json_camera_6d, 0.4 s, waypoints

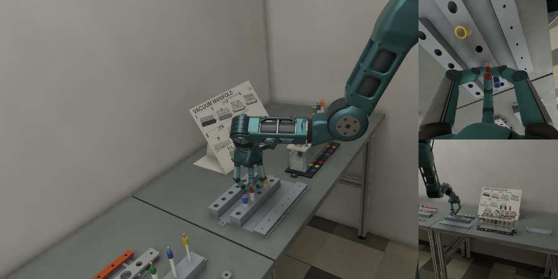R 137 150 1036, 15 90 41, -16 43 -89, 10, tips 0 -14 151, 11 6 151, -12 7 151. Base. Camera 674, -15 -90 -41
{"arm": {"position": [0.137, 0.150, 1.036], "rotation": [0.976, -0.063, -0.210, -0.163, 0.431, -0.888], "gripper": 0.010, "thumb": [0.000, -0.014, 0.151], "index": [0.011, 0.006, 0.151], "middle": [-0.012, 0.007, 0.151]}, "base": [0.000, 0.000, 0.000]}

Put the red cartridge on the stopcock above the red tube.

{"arm": {"position": [0.140, 0.088, 1.022], "rotation": [0.970, -0.046, -0.238, -0.195, 0.434, -0.880], "gripper": 0.000, "thumb": [0.000, -0.005, 0.146], "index": [0.000, -0.001, 0.144], "middle": [0.000, 0.000, 0.144]}, "base": [0.000, 0.000, 0.000]}
